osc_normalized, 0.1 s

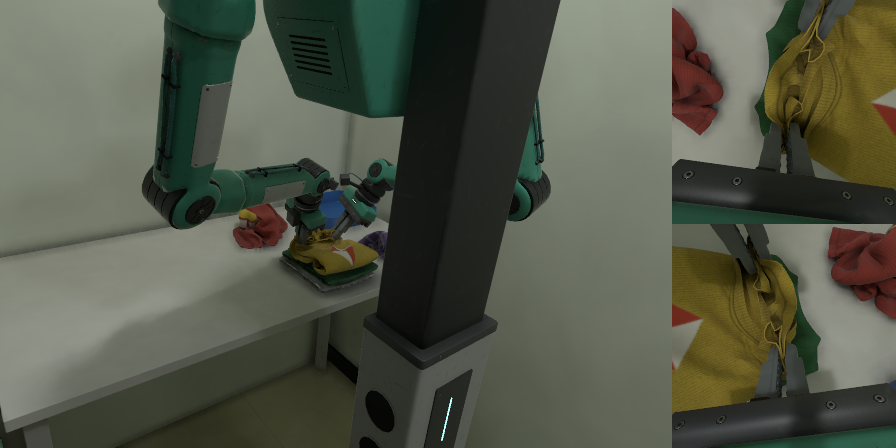R 412 -245 82, 32 44 -84, 95 -15 29, 6. L 416 -132 86, 33 -16 -93, -95 -5 -32, 7. Base. Camera -491 525 603, 70 -60 -38, -62 -78 9

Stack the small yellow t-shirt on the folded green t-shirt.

[0.007, -0.007, -0.005, 0.005, 0.070, 0.030, 0.93, 0.005, 0.004, -0.002, 0.008, 0.087, -0.016, 0.86, 0.000, 0.000, 0.000]
